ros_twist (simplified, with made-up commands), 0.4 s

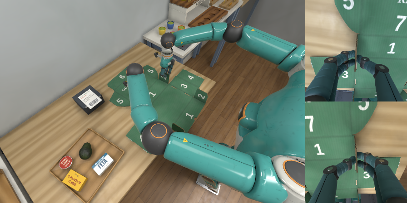R 614 -116 891, -1 -1 -100, 1 -100 1, 0, tips 0 -7 145, 12 7 146, -12 7 146. L 614 138 891, 1 -1 -100, 0 -100 1, 0, tips 0 7 145, 12 -7 146, -12 -7 146. Base. Camera 293 449 1564, 33 -44 -83, -81 -59 -1

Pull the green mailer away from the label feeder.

right_twist: {linear: {x: 0.000, y: 0.000, z: 0.000}, angular: {x: 0.00, y: 0.00, z: 0.00}}
right_gripper: {position: 0.000}
right_thumb: {thumb_x: 0.000, thumb_y: 0.000, thumb_z: 0.000}
right_index: {index_x: 0.000, index_y: 0.000, index_z: 0.000}
right_middle: {middle_x: 0.000, middle_y: 0.000, middle_z: 0.000}
left_twist: {linear: {x: 0.000, y: 0.000, z: 0.000}, angular: {x: 0.00, y: 0.00, z: 0.00}}
left_gripper: {position: 0.000}
left_thumb: {thumb_x: 0.000, thumb_y: 0.000, thumb_z: 0.000}
left_index: {index_x: 0.000, index_y: 0.000, index_z: 0.000}
left_middle: {middle_x: 0.000, middle_y: 0.000, middle_z: 0.000}
cmd_vel: {linear: {x: -0.058, y: -0.133}, angular: {z: 0.254}}
